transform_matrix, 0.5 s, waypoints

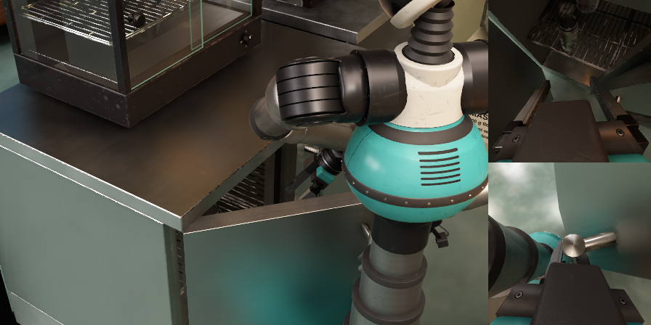R 156 -9 696, 17 59 -79, 96 -27 0, 22. L 378 104 713, 16 58 -80, 96 -26 1, 80. Camera -866 448 1731, 80 -15 -58, -18 -98 0
right matrix: 0.216 0.962 0.166 0.156 0.762 -0.272 0.588 -0.009 0.611 0.000 -0.792 0.696; gripper: 0.022
left matrix: 0.207 0.965 0.164 0.378 0.769 -0.264 0.583 0.104 0.605 0.006 -0.796 0.713; gripper: 0.080

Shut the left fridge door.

right matrix: 0.218 0.963 0.161 0.152 0.759 -0.271 0.592 -0.008 0.613 -0.007 -0.790 0.697; gripper: 0.014
left matrix: 0.192 0.979 0.069 0.373 0.929 -0.204 0.309 0.082 0.316 0.005 -0.949 0.824
